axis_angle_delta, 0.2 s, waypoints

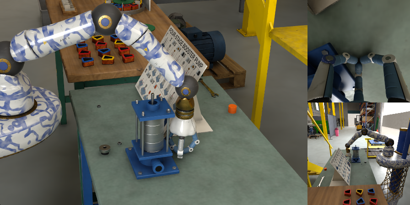R 526 -299 1, -4 1 -100, 38 -93 -2, 8, tips 0 -11 132, 11 6 132, -11 6 132. Base. Camera -295 -1477 958, 46 76 -47, 86 -51 2

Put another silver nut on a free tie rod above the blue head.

position: 0.0 0.0 1.5; gripper: 0.0; thumb: 0.0 0.3 -0.1; index: -0.4 -0.2 -0.2; middle: 0.4 -0.2 -0.2
base: 0.0 0.0 0.0
